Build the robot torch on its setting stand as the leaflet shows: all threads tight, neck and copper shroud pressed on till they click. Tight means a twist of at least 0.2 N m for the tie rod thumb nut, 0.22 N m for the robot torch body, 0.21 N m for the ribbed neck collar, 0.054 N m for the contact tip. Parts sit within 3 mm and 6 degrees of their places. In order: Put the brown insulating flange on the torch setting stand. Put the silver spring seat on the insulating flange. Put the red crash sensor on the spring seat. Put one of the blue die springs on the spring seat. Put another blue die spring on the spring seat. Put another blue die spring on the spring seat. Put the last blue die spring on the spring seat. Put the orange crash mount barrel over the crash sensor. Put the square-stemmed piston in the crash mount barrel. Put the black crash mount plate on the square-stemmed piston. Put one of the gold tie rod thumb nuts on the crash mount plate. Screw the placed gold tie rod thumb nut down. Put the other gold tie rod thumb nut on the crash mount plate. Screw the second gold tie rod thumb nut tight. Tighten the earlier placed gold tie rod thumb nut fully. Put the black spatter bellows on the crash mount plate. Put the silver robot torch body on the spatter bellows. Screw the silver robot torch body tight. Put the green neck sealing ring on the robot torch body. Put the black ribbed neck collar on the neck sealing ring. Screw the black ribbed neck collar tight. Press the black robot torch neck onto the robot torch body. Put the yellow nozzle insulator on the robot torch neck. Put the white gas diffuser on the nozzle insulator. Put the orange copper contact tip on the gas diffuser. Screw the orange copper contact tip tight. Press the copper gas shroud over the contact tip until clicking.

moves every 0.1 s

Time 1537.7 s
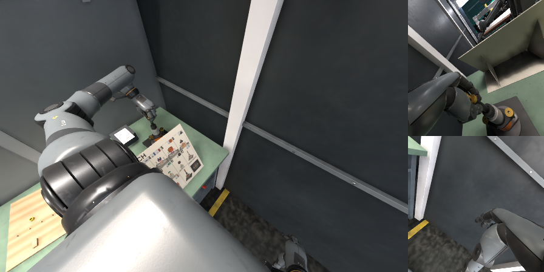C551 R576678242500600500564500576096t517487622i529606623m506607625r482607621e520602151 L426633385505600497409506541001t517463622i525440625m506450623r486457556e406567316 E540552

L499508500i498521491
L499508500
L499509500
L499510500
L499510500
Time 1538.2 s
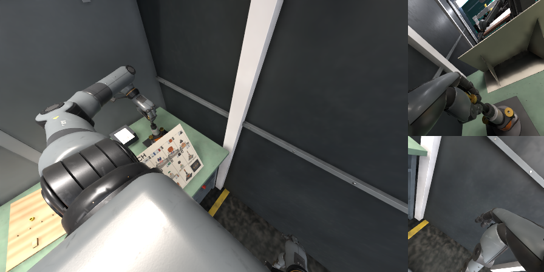C551 R576678243500600500564500576096t517487622i529606623m506607625r482607621e520602151 L426633385505600497409506542001t517462622i525440625m506450623r486457556e406567316 E540552

L499511500
hold
L499501502t503478490i499516494m500508494
L499501501
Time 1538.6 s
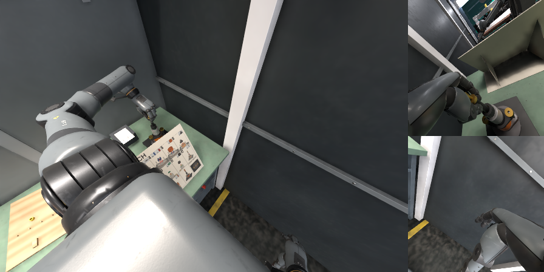C551 R576678242500600500564500576096t517487622i529606623m506607625r482607621e520602151 L426633385505600497409506541001t517462622i525439625m506451622r486457556e406567316 E540552

hold
Lm500506497
hold
hold
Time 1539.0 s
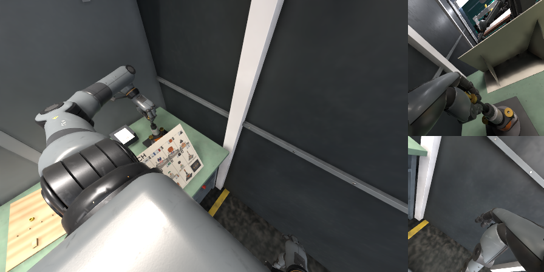C551 R576678242500600500564500576096t517487622i529606623m506607625r482607621e520602151 L426633385505600497409506541000t517462622i525439625m506452622r486457556e406567316 E540552

hold
L500501500
hold
hold
hold
